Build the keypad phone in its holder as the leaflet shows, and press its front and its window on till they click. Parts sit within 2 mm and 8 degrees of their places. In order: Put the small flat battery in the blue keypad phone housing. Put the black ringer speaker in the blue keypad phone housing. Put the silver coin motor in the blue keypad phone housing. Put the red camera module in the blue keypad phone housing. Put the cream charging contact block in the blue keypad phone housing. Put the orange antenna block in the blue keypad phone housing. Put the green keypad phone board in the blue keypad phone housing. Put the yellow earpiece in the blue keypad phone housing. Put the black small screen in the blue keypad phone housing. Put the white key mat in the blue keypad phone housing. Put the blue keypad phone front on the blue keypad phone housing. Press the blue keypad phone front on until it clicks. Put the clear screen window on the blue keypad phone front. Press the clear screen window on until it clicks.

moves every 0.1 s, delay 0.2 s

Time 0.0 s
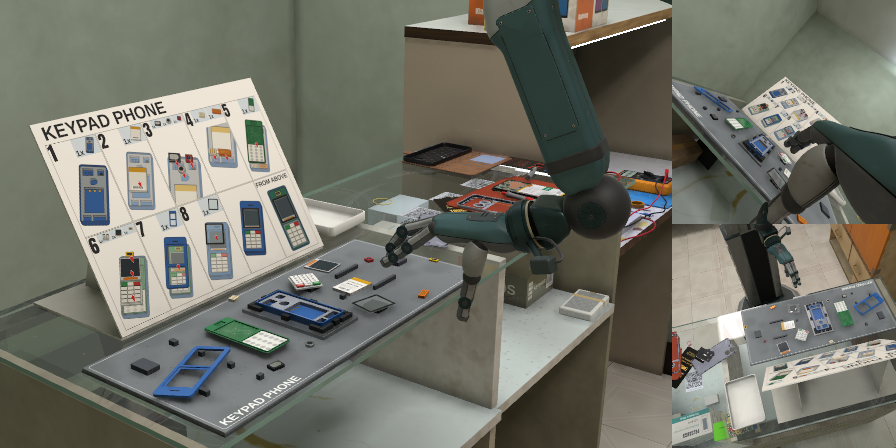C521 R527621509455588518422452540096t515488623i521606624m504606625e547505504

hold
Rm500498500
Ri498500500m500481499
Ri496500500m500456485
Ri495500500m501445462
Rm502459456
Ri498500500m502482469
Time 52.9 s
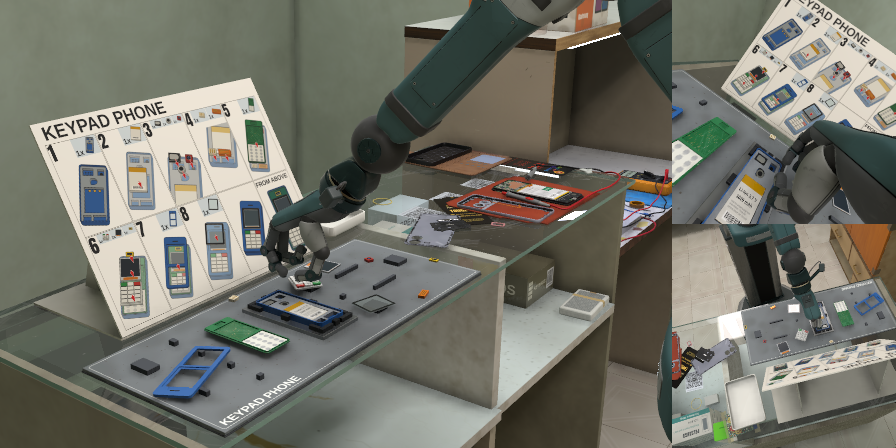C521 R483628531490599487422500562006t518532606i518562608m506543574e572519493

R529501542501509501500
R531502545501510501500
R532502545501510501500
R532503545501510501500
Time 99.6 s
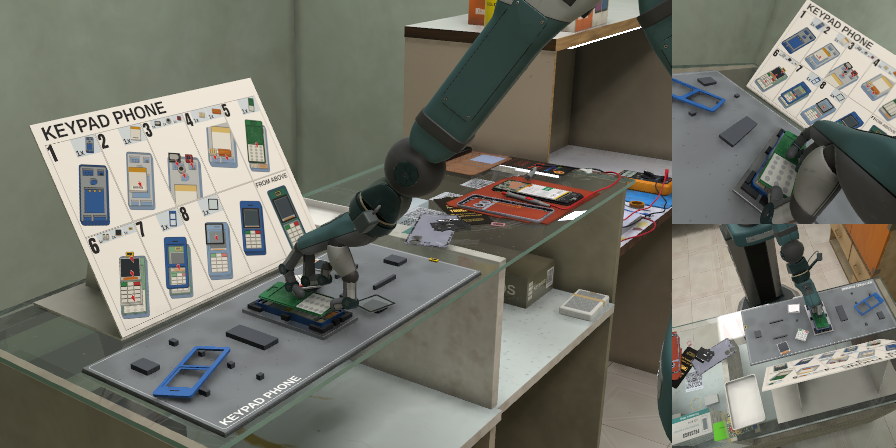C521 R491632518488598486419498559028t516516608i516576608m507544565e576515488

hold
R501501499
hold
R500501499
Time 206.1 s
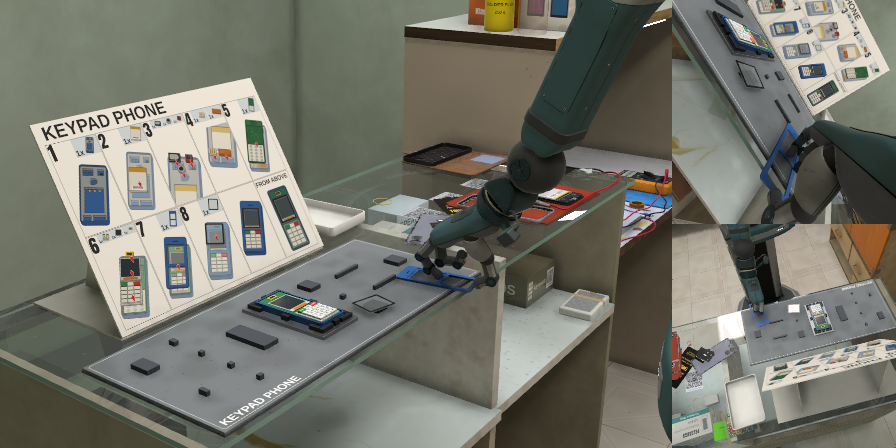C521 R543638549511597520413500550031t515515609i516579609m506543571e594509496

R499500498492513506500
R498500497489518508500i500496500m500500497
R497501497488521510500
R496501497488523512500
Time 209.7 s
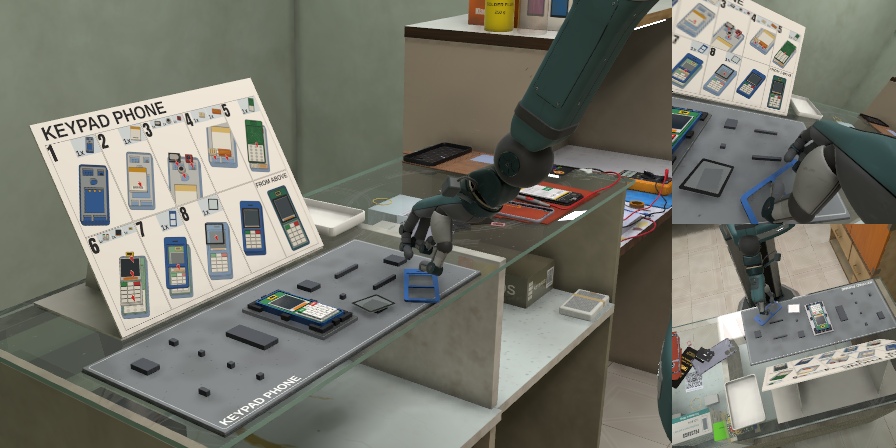C521 R527629545463592491463494593018t517522607i517568608m506543574e594508493

R513506521498515513500t500502500i500501500
R512509519499513511500
R510509515499509508500
R507507510500506506500
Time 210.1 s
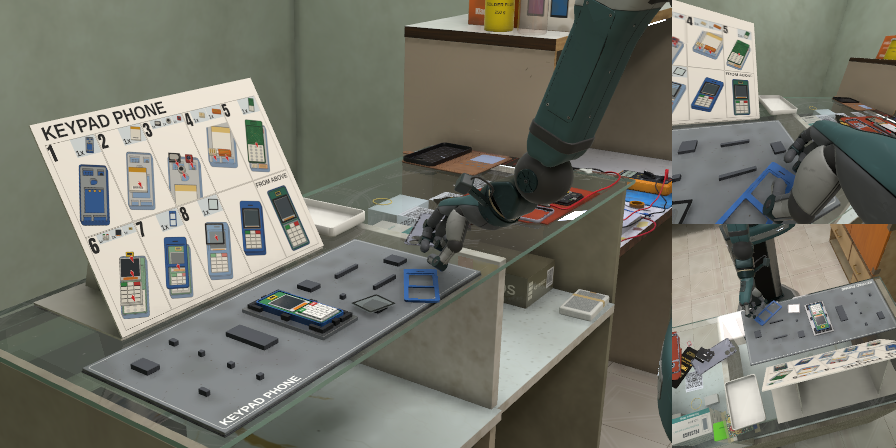C521 R531630554445583498487493599016t517525606i517567607m507543574e592511499

R504504505500503503500
hold
hold
R500500500500500500500
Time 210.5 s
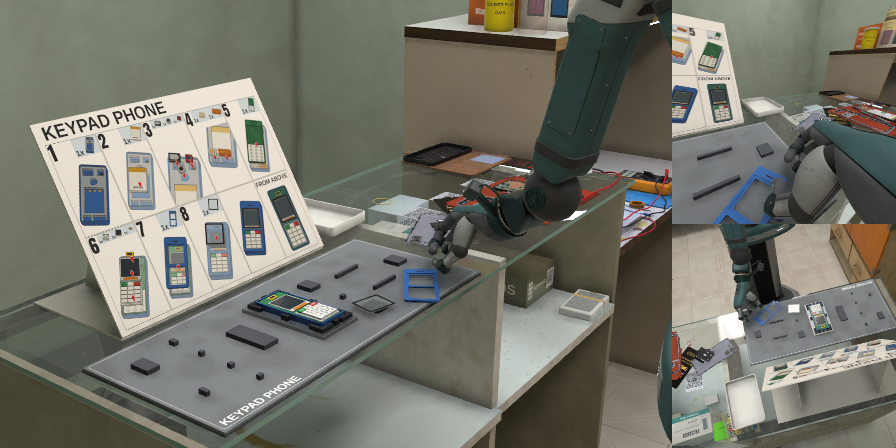C521 R534633559437578504497493600015t517526606i517568607m506543574e590514504

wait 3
R498500500
R496501500
R492503500499499501500
R490505499
R491508499499499501500
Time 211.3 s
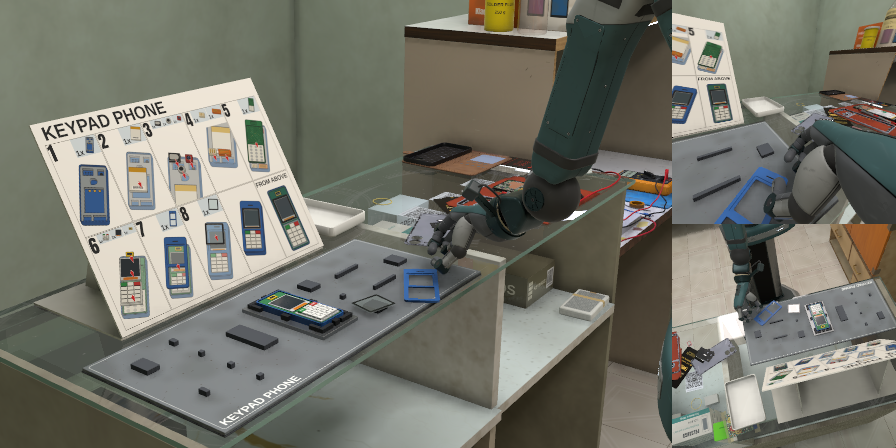C521 R533633559437578503497493600015t517526606i517568607m506543574e590514504

R494510500
R497510500
R499508500
hold
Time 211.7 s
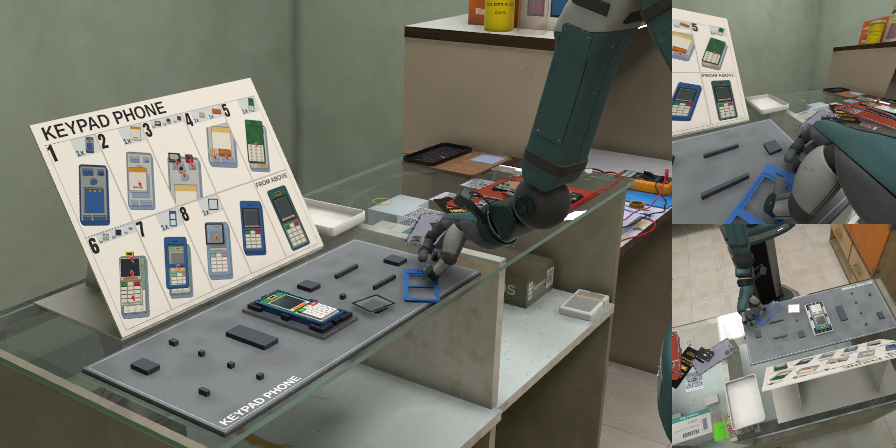C521 R530636559436577502496495600015t517526606i517568607m506543574e586516507

hold
hold
Rt500504500i500496500
hold
Rt500504500i501495500
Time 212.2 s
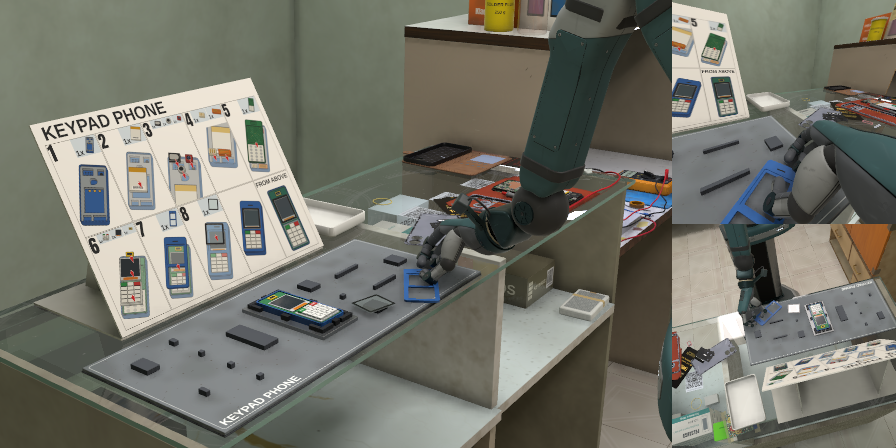C521 R529638559436577501496495600014t518526606i517568607m506543574e585518508

Ri500495500
Rt499503500
Ri500501500
Rt499499499i500499499m500500499
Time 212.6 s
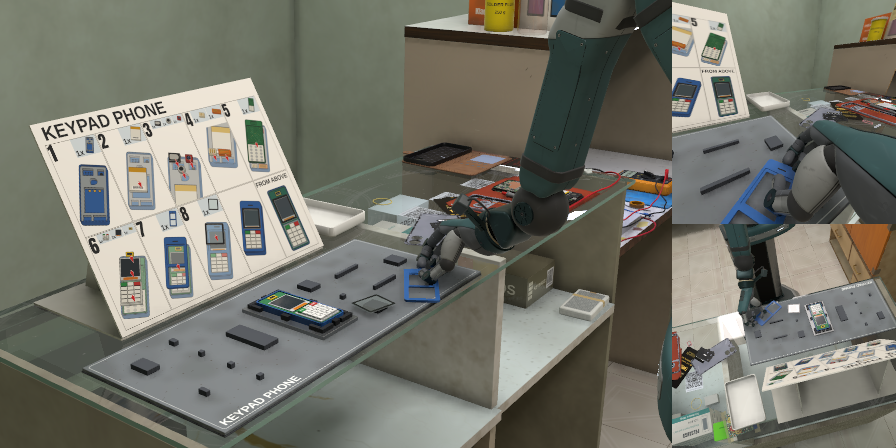C521 R529638559436577501496495600008t518530606i518563608m507543574e585518508

Rt499500499i500498499m500500497
Rt500501499i501496499
Ri500498500m500500497
Rm500500497
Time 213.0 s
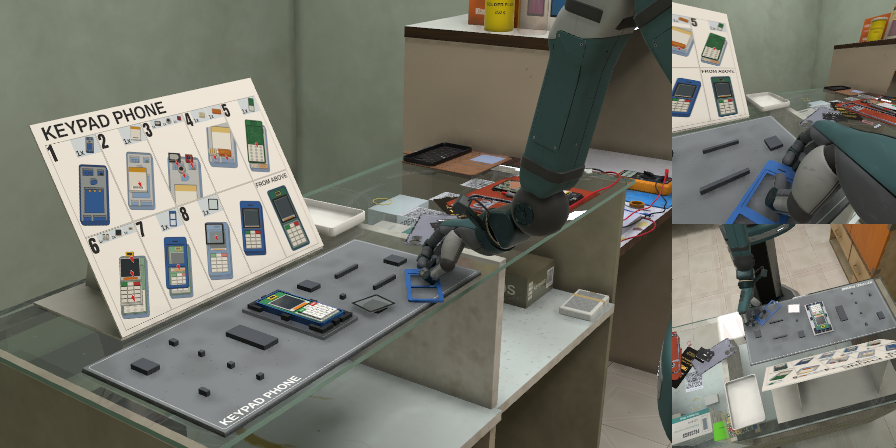C521 R529638559436577502496495600007t518530606i518561607m507543573e585518508

hold
Rm500501498
hold
R499500501501496494500
R498500501501491487500
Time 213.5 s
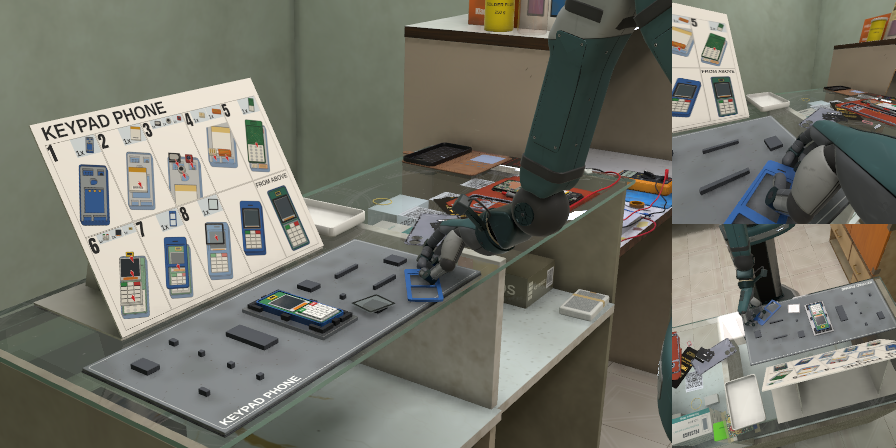C521 R529638559436577502496495600007t518531606i518561608m507544569e585518508

R497499502502488482500
R497499501503486481500
R497498501504484482500
R497499501505484483500
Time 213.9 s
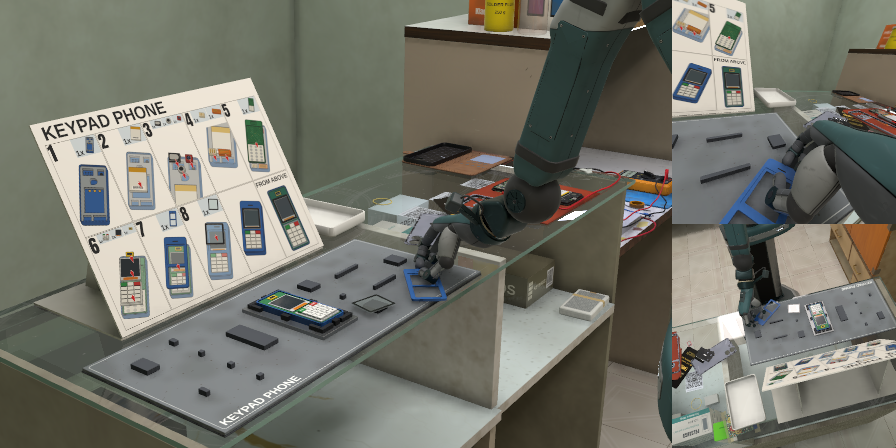C521 R529638559449586497485494599007t519531606i518561608m507544568e587516506

R497499502505484485500
R498499502505485487500
R498499501505486489500
R498499500505488492500
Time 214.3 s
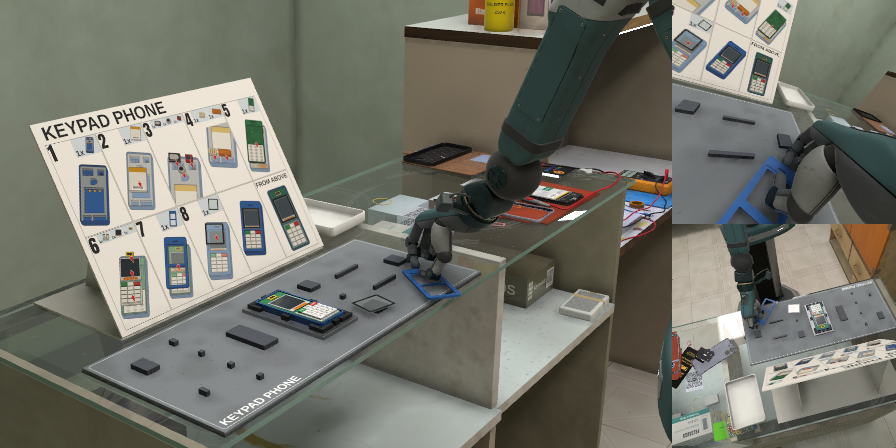C521 R529638559473596494461495592007t519531606i518561608m507544568e588515504

R499499500503493495500t499501500i501496499
R500498500
R500496500
R500495500
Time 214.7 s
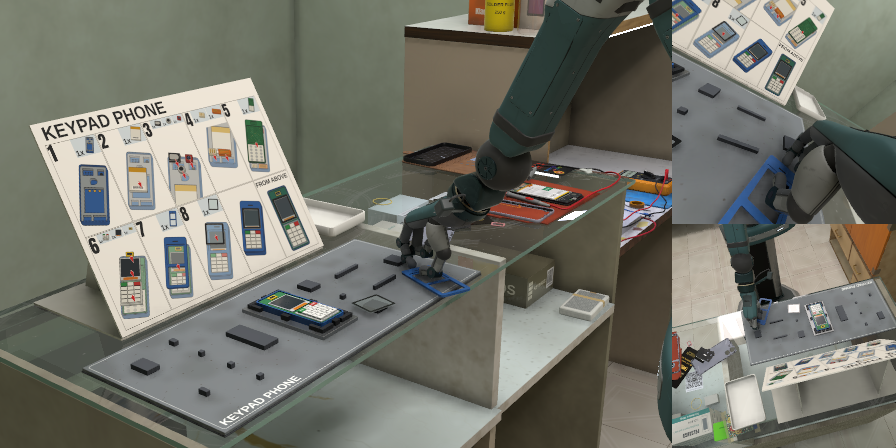C521 R529638560485599497447495584006t518531606i518561608m507544568e588514503

R500495500
R500495500
R500495500
R500496500
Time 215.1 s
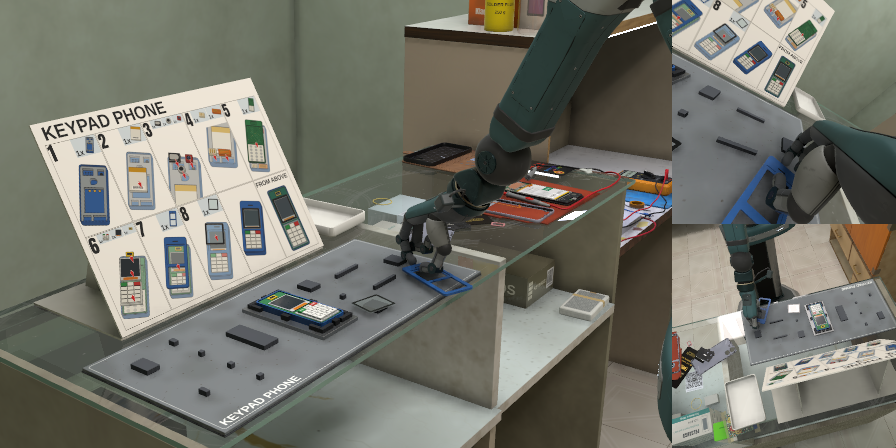C521 R529636560486599497446495584006t518531607i518561608m507544568e589513502

hold
hold
hold
hold
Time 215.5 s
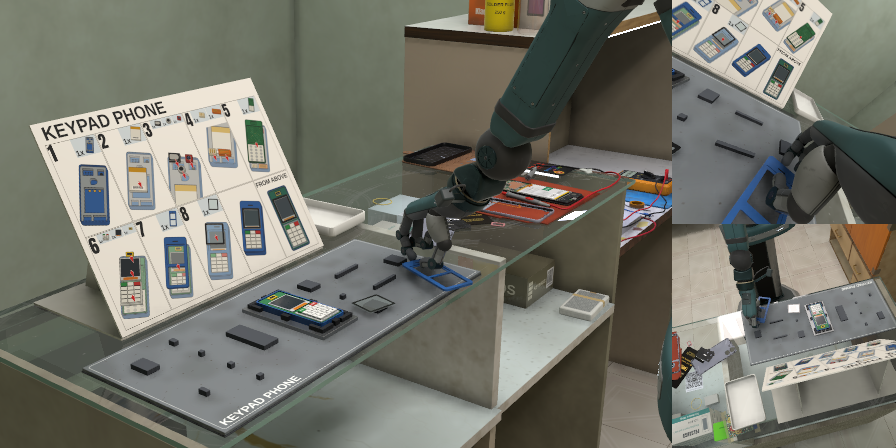C521 R529635560486599497446495584006t518531607i518561608m507544568e589513501

hold
R500497500
R499494500
R498490499
R495489497500499500500
R487490493500496500500
R479492488500494500500
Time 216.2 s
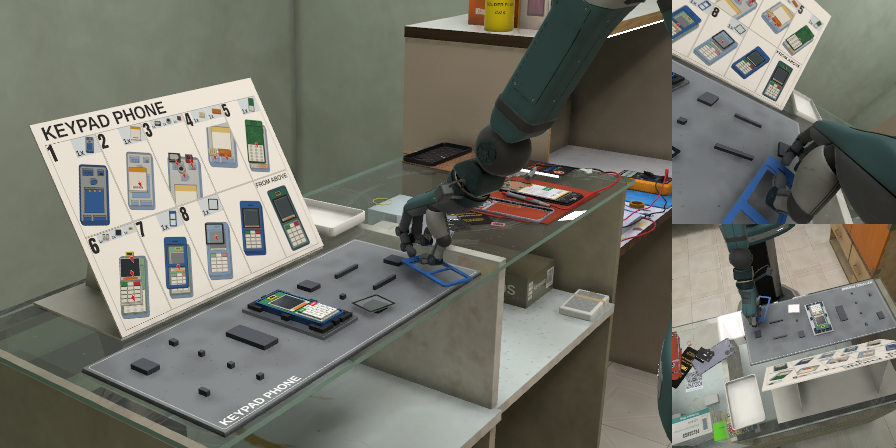C521 R529633560486599497446495584006t518531607i518561608m507544568e590512500

R470496484500492500500
R465499480500491500500
R462500478500491500500
R461500477500491500500
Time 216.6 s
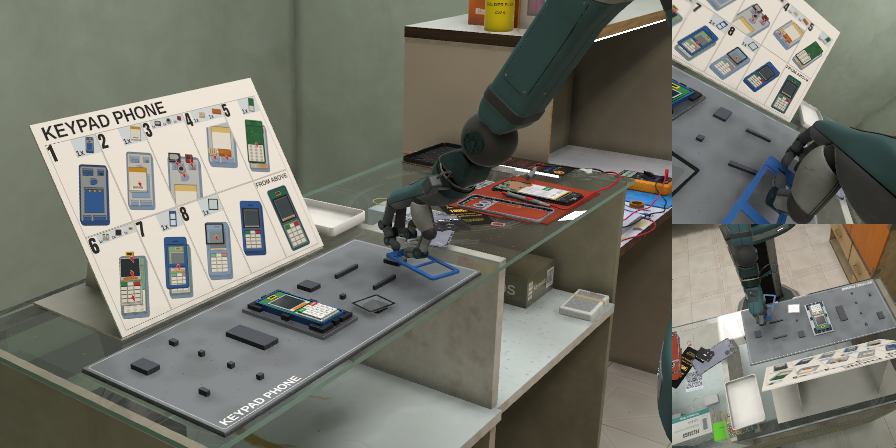C521 R523629556486599496441495581006t518531607i518561608m507544568e589511498

R461501477500491500500
R461501477500491500500
R461500477500491499500
R461500477500491500500
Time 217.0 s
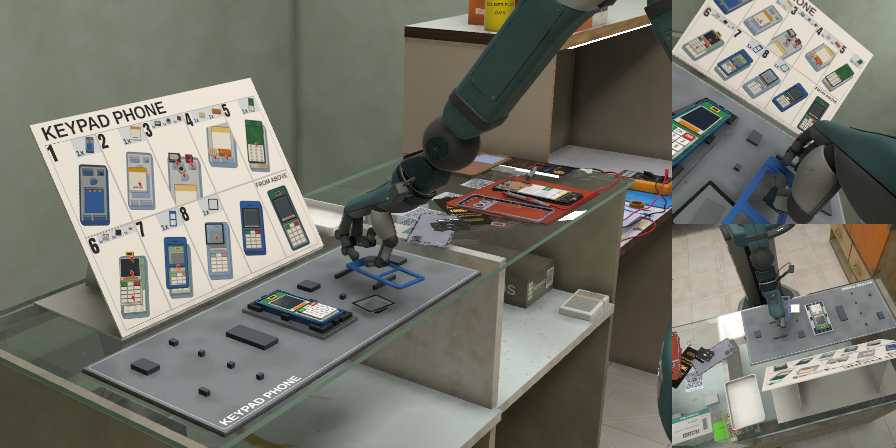C521 R505629547488599494430495571006t518531607i518561608m507544568e582514496

R461501477500492500500
R462501478500492500500
R465502480500493500500
R470504482500494500500
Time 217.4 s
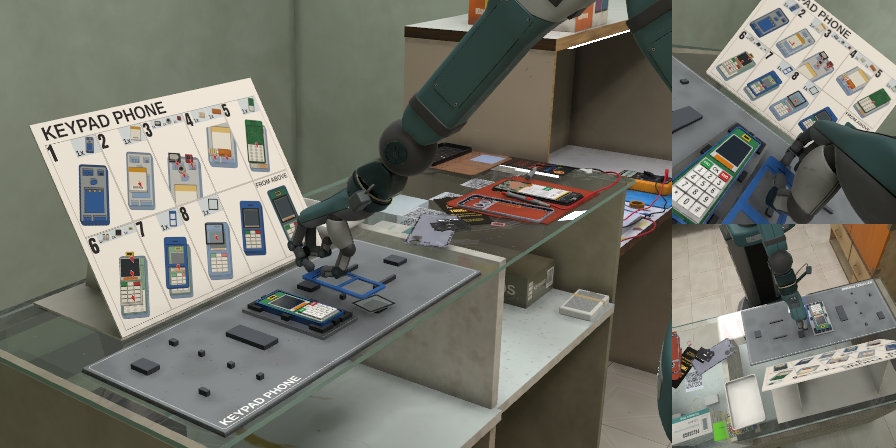C521 R490630538489599493421496562006t518531607i518561608m507544568e575518495

R479505486500496500500
R487504491500498501500
R494502495500499501500
hold
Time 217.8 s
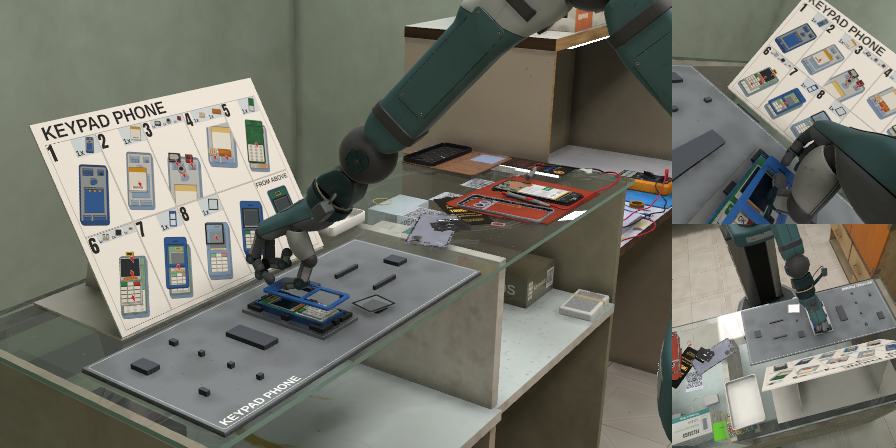C521 R477631531491599492416497555006t518531607i518561608m507544568e568522494

hold
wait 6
R500500501500500501500
R500501501501500502500
R500503500
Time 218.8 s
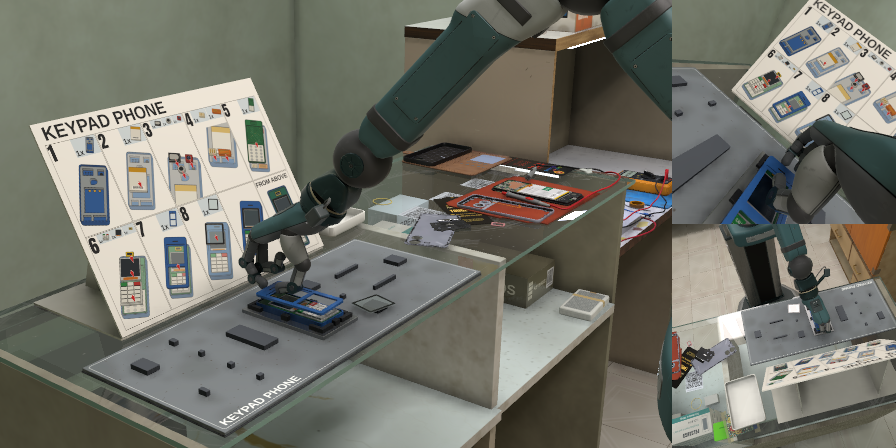C521 R476632529490599492416496554006t518531607i518561608m507544568e567522494

R500505500
R500505500
R501505500
R501503500
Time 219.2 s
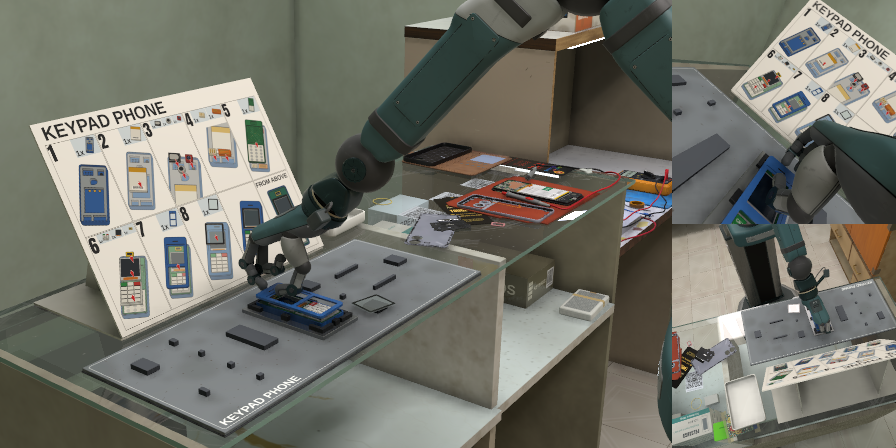C521 R476633529488599493416494554006t518531607i518561608m507544568e567523494

hold
hold
hold
R500500501
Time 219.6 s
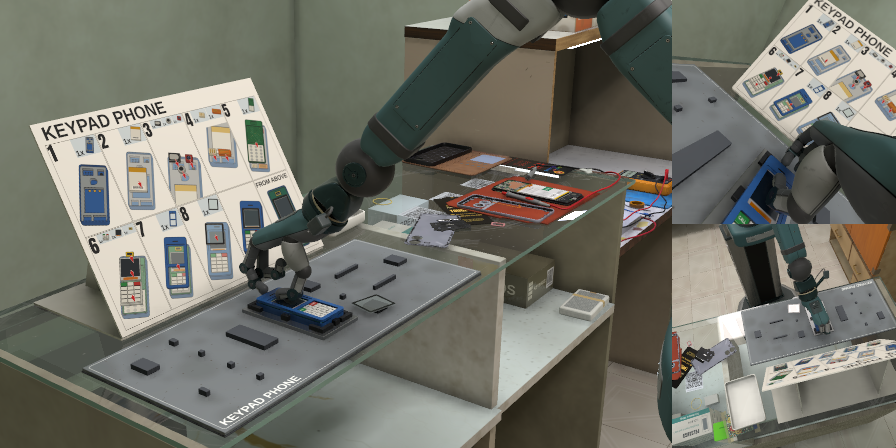C521 R476634530488599493416494554006t518531607i518561608m507544568e566523494

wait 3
Rt500501499i500499499
Rt499500500i500499500
Rt500498500i500502500
Rt500495501i500505500
Rt499494500i499507500m500500502
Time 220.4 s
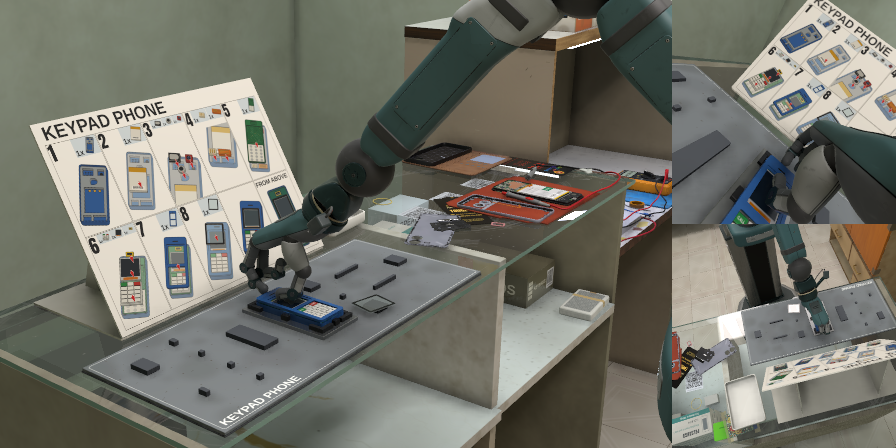C521 R476634530489599493416494554006t518531607i518561608m507544568e566523494

Rt499497500m500500504
Rt499499499m500499504
Ri500501499m500500503
Rm500500502
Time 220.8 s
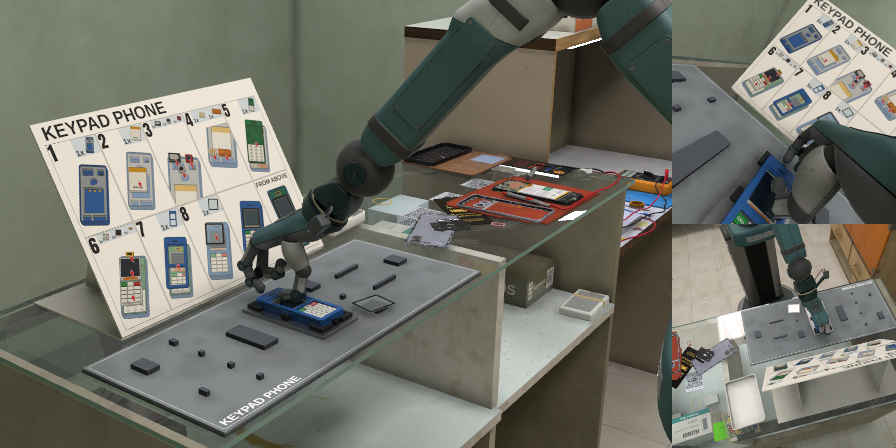C521 R476634530488599493416494554014t518526607i518566608m507544569e566523494

hold
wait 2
R500496500t500493501i499507500
R500493500
R504489498t499495500i499505500
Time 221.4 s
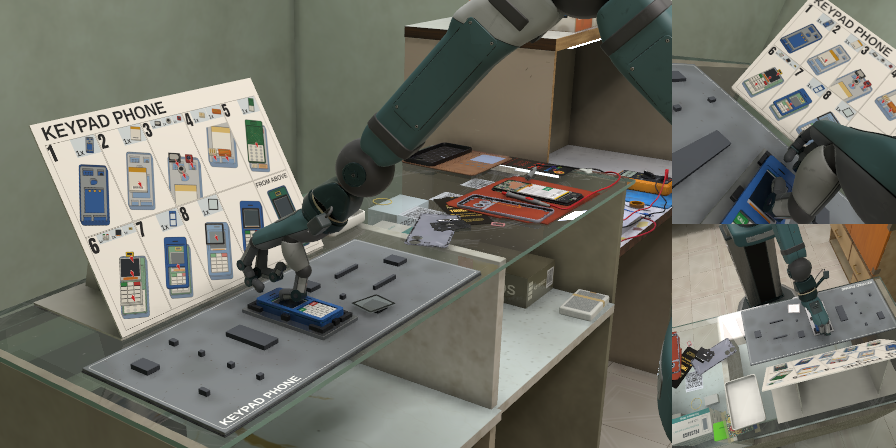C521 R476634530489599493416494554015t517526606i518568607m507544574e566523494

R510486496499501500500
R521486491496504499500
R531489488495505498500
R529493488495505498500
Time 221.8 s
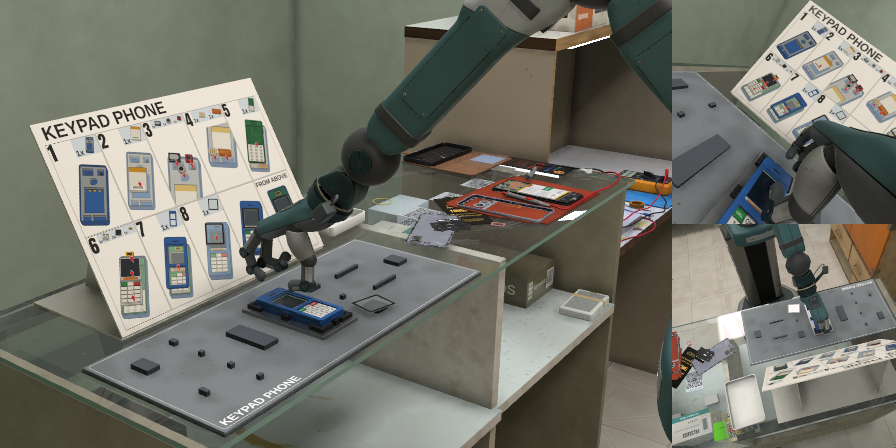C521 R478629529488599492417494555024t516520607i516574607m507544574e569521493

R521497491496504499500
R511500495498502499500
hold
hold
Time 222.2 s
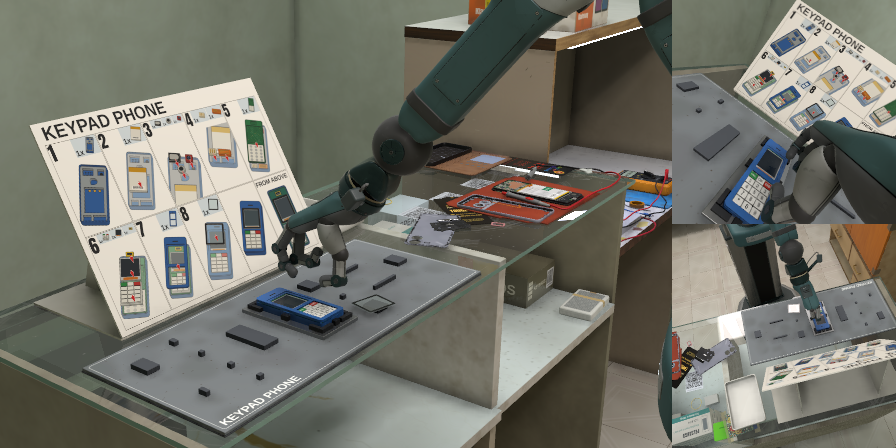C521 R488627524489599487420499560024t516520607i516574607m507544574e577515490

hold
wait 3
R501500498499500499500t499495501i499505501
R503500494498500497500
R506502489496500494500t500496501
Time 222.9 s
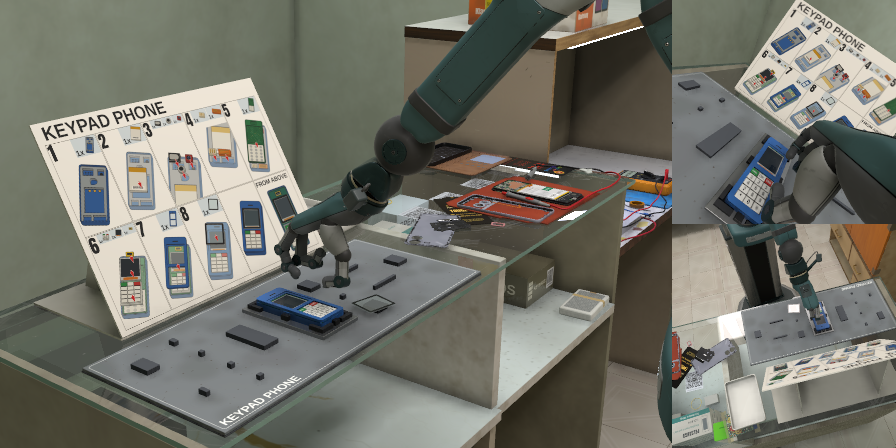C521 R490627524490599487420500561025t516519607i516574607m507544574e577514489

R508505486495500492500i500501500
R506509487496500493500
R504511491497500495500
R502510495
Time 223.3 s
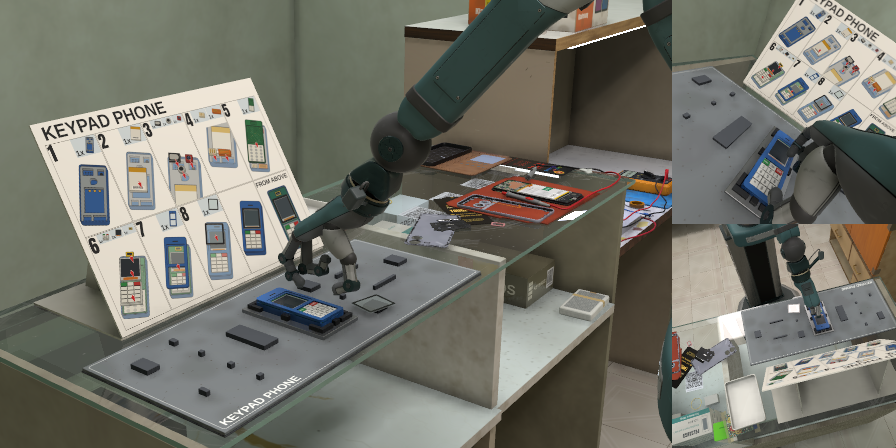C521 R492628519499598481421510560031t516515608i516579608m507544574e577514488

R501508498
R500507499
R500507500
R500509500
